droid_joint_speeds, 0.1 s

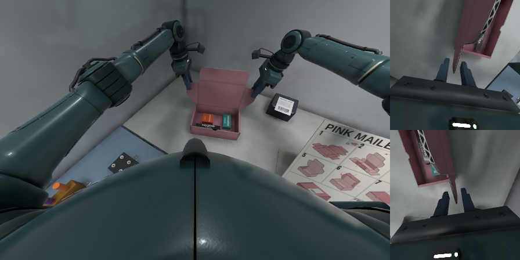R joints 83 45 -87 73 98 -79 -54, 563 -261 184, 4 25 -97, 99 -16 0, 29. L joints 79 -1 -62 31 75 -90 -70, 615 25 184, -6 -25 -97, -99 15 2, 27. Torso joints 452. Base. Head 0 56. Camera 101 0 568, 56 0 -83, 0 -100 0

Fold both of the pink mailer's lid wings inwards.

[-0.02, -0.02, 0.00, -0.03, -0.01, 0.02, -0.01, 1.00, 0.01, -0.04, 0.00, -0.08, 0.00, 0.02, -0.04, 1.00, 0.000, 0.000, 0.000, 0.00, 0.00, 0.00]
